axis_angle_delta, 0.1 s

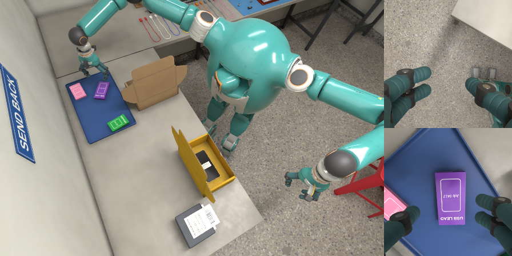R 434 -587 102, 1 -2 -100, -55 84 -2, 65, tips 0 -42 146, 12 40 147, -12 40 146. L 393 432 191, 6 0 -100, -1 -100 0, 40, tips 0 29 145, 12 -28 147, -12 -28 146. Base. Camera 782 209 956, -41 -25 -88, -59 81 5

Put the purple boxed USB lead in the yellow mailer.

right position: 1.2 0.9 -3.2; rotation: -0.06 0.46 -0.89 0.1; gripper: 6.8; thumb: 0.0 0.0 0.0; index: 0.0 0.2 0.0; middle: 0.0 0.2 0.0
left position: 0.0 0.0 0.0; thumb: 0.0 0.0 0.0; index: 0.0 0.0 0.0; middle: 0.0 0.0 0.0
base: 0.0 0.0 0.0
